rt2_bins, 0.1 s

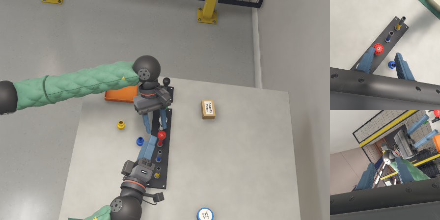R 962 216 264, 35 94 7, -26 17 -95, 46. L 1002 347 121, 18 -54 -82, -94 -33 1, 46. Camera 858 -326 1350, 12 51 -85, 99 -7 10

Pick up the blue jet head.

0 128 128 128 128 128 128 148 123 129 125 128 128 143 148
